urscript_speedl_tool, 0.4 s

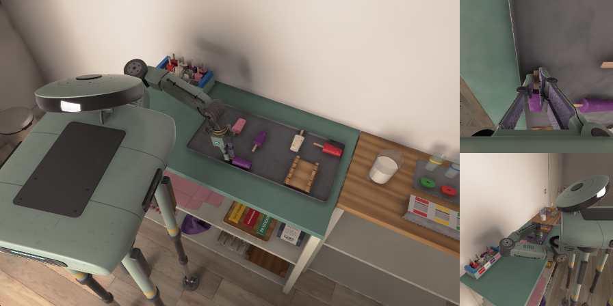R 8 1095 832, 21 97 -9, 41 0 91, 9. Base. Camera 1124, 1 79 61, 100 -2 0

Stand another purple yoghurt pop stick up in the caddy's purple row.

speedl(in_tool([0.000, 0.014, -0.064, 0.01, 0.06, 0.06]), a=5)
rq_move(241)
set_base([0.000, 0.000, 0.000])
